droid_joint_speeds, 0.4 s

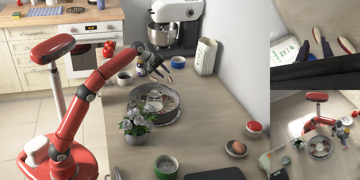R joints -61 25 8 43 -22 73 114, 384 557 960, 52 45 -73, -53 -50 -69, 31. Torso joints 194. Camera 952 -533 1706, -47 67 -58, 82 57 -1

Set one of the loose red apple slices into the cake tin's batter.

[0.00, 0.02, 0.00, -0.01, -0.02, 0.00, -0.07, 0.71, 0.000]
